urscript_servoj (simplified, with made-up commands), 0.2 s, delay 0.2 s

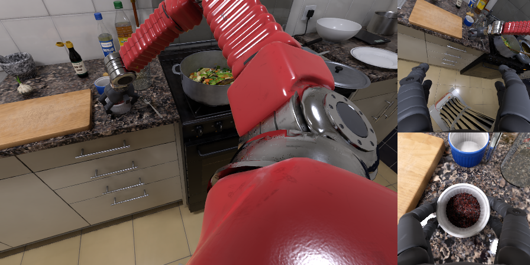R joints -60 130 27 91 -116 34 -9, 630 -475 28, 53 -21 -82, -36 -93 0, 78, tips 19 -49 147, 18 45 147, -18 44 146, -18 -47 146. L joints 71 32 -41 128 -100 85 -39, 426 5 299, 31 -68 -67, -63 -67 40, 126, tips 18 74 147, 18 -74 147, -18 -74 147, -18 74 147. Torso joints 477. Camera 63 -72 493, 33 -62 -71, -88 -47 0
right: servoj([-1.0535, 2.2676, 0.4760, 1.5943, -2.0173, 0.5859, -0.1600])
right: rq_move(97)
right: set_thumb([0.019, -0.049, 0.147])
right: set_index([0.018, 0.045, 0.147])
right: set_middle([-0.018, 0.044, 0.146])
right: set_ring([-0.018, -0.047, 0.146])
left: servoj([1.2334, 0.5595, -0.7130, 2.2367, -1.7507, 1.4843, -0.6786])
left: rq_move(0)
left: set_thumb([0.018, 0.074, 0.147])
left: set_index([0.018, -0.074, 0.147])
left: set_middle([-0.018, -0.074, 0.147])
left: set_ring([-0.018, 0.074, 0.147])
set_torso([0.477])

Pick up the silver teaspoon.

right: servoj([-0.9644, 2.3024, 0.4434, 1.6370, -1.9889, 0.6958, -0.1967])
right: rq_move(127)
right: set_thumb([0.018, -0.038, 0.147])
right: set_index([0.018, 0.023, 0.144])
right: set_middle([-0.018, 0.023, 0.144])
right: set_ring([-0.018, -0.022, 0.143])
left: servoj([1.2329, 0.5604, -0.7123, 2.2377, -1.7502, 1.4842, -0.6786])
